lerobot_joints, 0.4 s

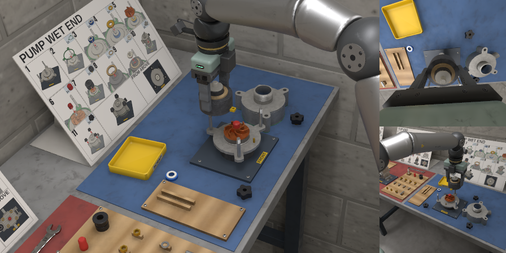R joints 40 30 22 74 -10 79 -18, 556 -248 1009, 0 1 -100, 0 -100 -1, 72. Torso joints 404. Camera 71 607 1714, 43 -65 -62, -87 -49 -8
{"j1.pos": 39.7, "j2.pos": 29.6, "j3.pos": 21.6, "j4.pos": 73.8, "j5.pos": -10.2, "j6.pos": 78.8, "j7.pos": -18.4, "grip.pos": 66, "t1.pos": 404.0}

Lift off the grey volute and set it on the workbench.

{"j1.pos": 32.7, "j2.pos": 43.0, "j3.pos": 20.0, "j4.pos": 53.1, "j5.pos": -13.1, "j6.pos": 85.7, "j7.pos": -16.5, "grip.pos": 57, "t1.pos": 404.1}
